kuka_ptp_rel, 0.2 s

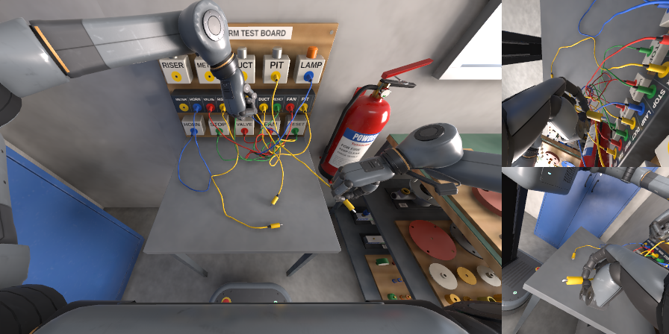R joints 14 115 -40 120 -23 58 79, 360 -250 871, -8 16 -98, 1 99 16, 0, tips 17 38 107, 24 52 109, 6 44 70, -13 41 63. L joints 102 58 -88 86 -56 67 8, 586 -7 1017, 55 -64 -54, 59 -16 79, 0, tips 14 -40 107, 24 -52 109, 6 -45 63, -14 -43 56. Torso joints 530. Base. Head 0 50. Camera 127 0 1281, 65 0 -76, 0 -100 0

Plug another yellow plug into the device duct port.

R: PTP_REL {A1 -0.10, A2 -0.34, A3 0.02, A4 -0.07, A5 -0.35, A6 -0.13, A7 0.14}
R: GRIP(0.3)
R: SET_ring({ring_x 0.0, ring_y 0.0, ring_z -1.1})
L: PTP_REL {A1 1.44, A2 -2.60, A3 -0.36, A4 -7.40, A5 -0.94, A6 3.41, A7 -5.83}
L: SET_thumb({thumb_x -0.7, thumb_y 0.8, thumb_z 0.6})
L: SET_index({index_x -0.1, index_y -0.3, index_z 0.7})
SET_torso({t1 1.8})
